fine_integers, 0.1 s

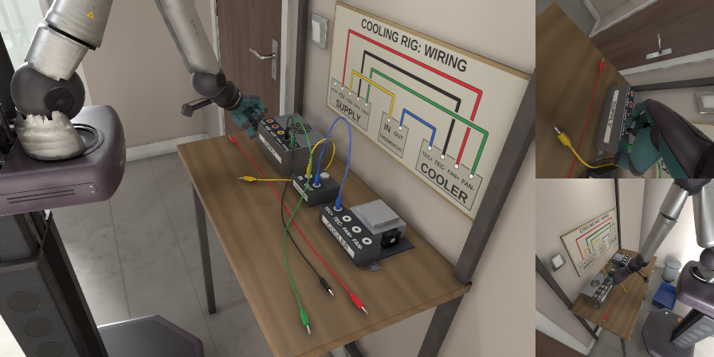R 481 188 128, 49 -22 -84, 32 95 -7, 12, tips 17 28 106, 17 66 108, 6 43 74, -10 40 66, -21 39 60. Base. Camera 269 -743 660, 20 79 -58, 97 -25 0
48135,18798,12770,3901,25568,-2072,1184,1726,2790,10635,1749,6636,10784,637,4312,7375,-980,3993,6577,-2147,3907,5979,0,0,0

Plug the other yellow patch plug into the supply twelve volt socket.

45658,17061,12394,3334,27659,-1773,1191,1747,2751,10623,1741,6670,10782,637,4316,7389,-982,3997,6591,-2109,3915,5923,-10,-3,-1
